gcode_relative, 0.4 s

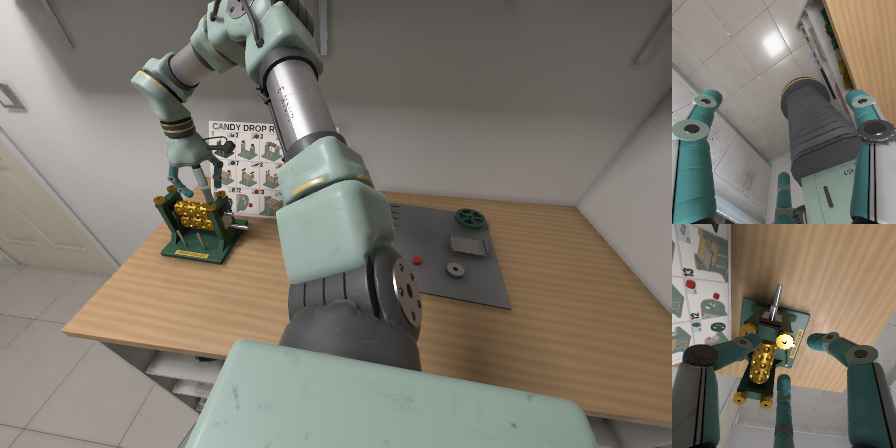R 454 -554 204, 0 0 -100, 27 96 0, 61, tips 0 -39 146, 33 19 146, -33 19 147. L 453 11 432, 0 0 -100, 0 -100 0, 142, tips 0 82 147, 71 -41 147, -71 -41 147. Base. Head -80 42. Camera 41 -85 582, 13 -73 -67, -98 -18 0

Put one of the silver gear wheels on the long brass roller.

T1 G91 G1 X-4.8 Y-4.4 Z-0.8 A-0.5 B0.5 C-1.0 S61.1
